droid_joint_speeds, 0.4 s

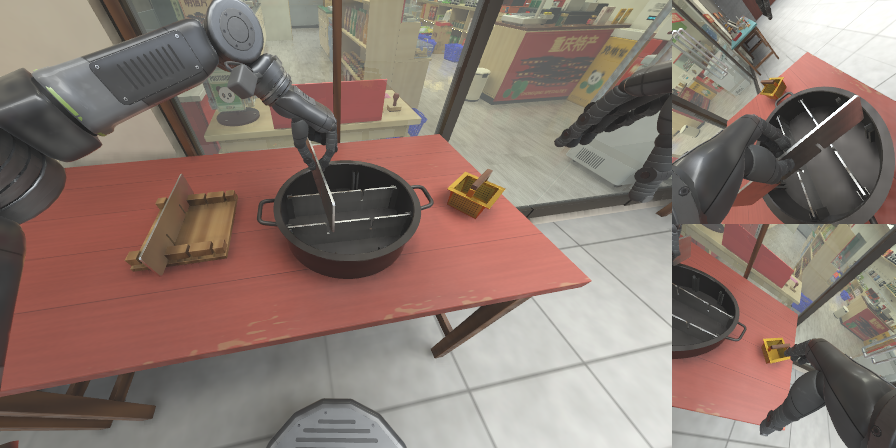R joints 138 72 -81 114 -87 98 -138, 431 -329 280, 0 0 -100, 100 0 0, 96, tips 15 -12 123, 21 106 124, 4 106 125, -13 107 122, -28 104 102. L joints 119 26 -91 72 124 -71 -35, 574 42 184, -1 1 -100, -16 99 1, 0, tips 15 -38 124, 24 -54 125, 6 -52 125, -10 -43 56, -22 -42 51. Torso joints 159. Base. Camera 181 0 435, 67 1 -74, 1 -100 0

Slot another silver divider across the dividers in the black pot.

[-0.01, 0.00, 0.00, 0.01, 0.00, -0.01, 0.01, 0.00, 0.000, 0.000, 0.000, 0.000, 0.000, 0.000, 0.000, 0.000, 0.000, 0.000, 0.000, 0.000, 0.000, 0.000, 0.000, -0.04, -0.46, -0.03, -0.27, -0.04, 0.15, 0.11, 1.00, 0.000, 0.000, 0.000, 0.000, 0.000, 0.000, 0.000, 0.000, 0.000, 0.000, 0.000, 0.000, 0.000, 0.000, 0.000, 0.002, 0.000, 0.000, 0.000]
